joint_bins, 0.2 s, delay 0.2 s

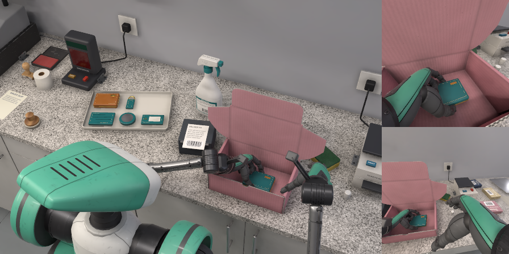R joints 0 62 48 125 80 -88 53, 421 -381 228, 25 51 -82, 91 -42 1, 96, tips 15 -12 123, 21 106 124, 4 106 125, -13 107 122, -28 104 102. L joints 64 -2 -67 81 25 -63 85, 530 -235 22, -1 -57 -82, -100 1 0, 42, tips 16 -8 124, 15 -85 125, 6 -45 63, -10 -43 56, -22 -42 51. Torso joints 241. Base. Camera -429 -491 1295, 62 32 -72, 42 -91 -5

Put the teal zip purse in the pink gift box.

128 128 128 128 128 128 128 255 128 128 128 128 128 128 128 128 128 128 128 128 128 128 128 128 128 128 128 128 128 128 148 127 133 128 128 123 128 128 130 134 128 129 132 128 128 130 128 128 128 128
